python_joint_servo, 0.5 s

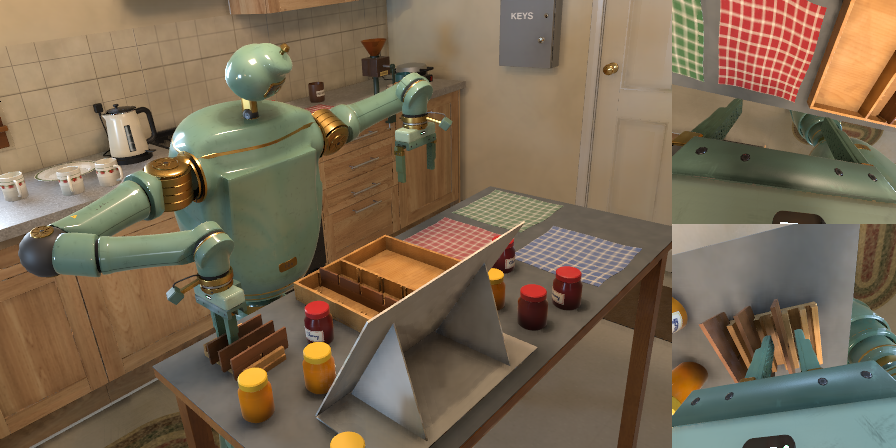R joints 88 79 -90 138 111 -101 0, 345 -307 54, 0 0 -100, -100 -3 0, 30. L joints 161 82 -128 136 155 -124 97, 327 336 216, 0 0 -100, 0 -100 0, 110. Torso joints 295. Base. Camera 1242 -782 716, -68 61 -40, 69 72 -9
right.servo_j([1.542, 1.370, -1.574, 2.415, 1.943, -1.771, -0.003])
right.gripper.move(0.030)
left.servo_j([2.802, 1.424, -2.239, 2.377, 2.702, -2.166, 1.691])
left.gripper.move(0.110)
torso.move(0.295)
base.move(0.000, 0.000, 0.000)

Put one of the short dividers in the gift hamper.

right.servo_j([1.550, 1.374, -1.570, 2.417, 1.957, -1.779, -0.001])
right.gripper.move(0.000)
